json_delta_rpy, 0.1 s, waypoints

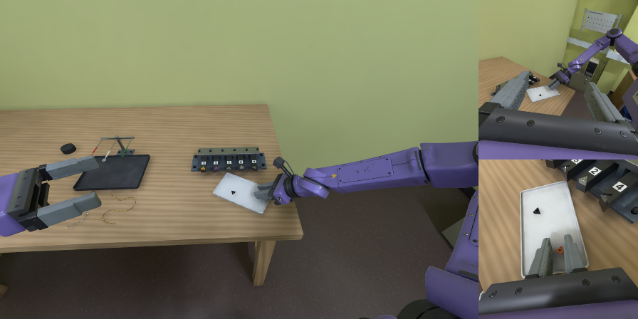R 520 -186 23, 49 56 -67, 75 -66 0, 22. L 420 191 311, 27 -96 -7, -96 -27 3, 94. Camera 129 -19 598, 69 -16 -70, -23 -97 0

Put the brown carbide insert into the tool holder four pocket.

{"right": {"position": {"x": -0.5, "y": 0.2, "z": 0.5}, "rotation": {"roll": 0.0, "pitch": 0.1, "yaw": 0.0}, "grip": 0.00}, "left": {"position": {"x": -0.1, "y": 0.1, "z": 0.1}}}
